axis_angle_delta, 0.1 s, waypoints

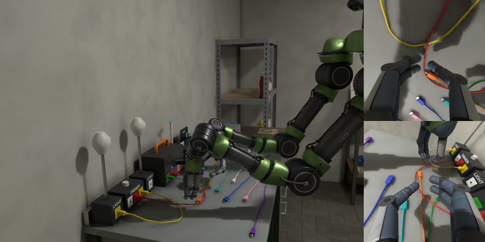R 631 98 83, 36 81 -46, 91 -20 36, 20, tips 0 -19 145, 12 18 146, -12 19 147. L 693 232 53, 16 7 -98, 39 -92 0, 13, tips 0 15 146, 12 -15 146, -12 -14 146. Base. Camera 543 1237 526, 16 -97 -20, -99 -15 -4

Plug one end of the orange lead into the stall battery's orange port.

right position: -0.1 0.0 0.0; rotation: -0.30 0.07 0.95 0.5; gripper: 1.9; thumb: 0.0 0.0 0.0; index: 0.0 0.0 0.0; middle: 0.0 0.0 0.0
left position: -0.1 0.0 -0.1; rotation: -0.14 0.79 0.60 0.5; gripper: 1.3; thumb: 0.0 0.0 -0.1; index: 0.0 0.0 0.0; middle: 0.0 0.0 0.0
base: 0.0 0.0 0.0
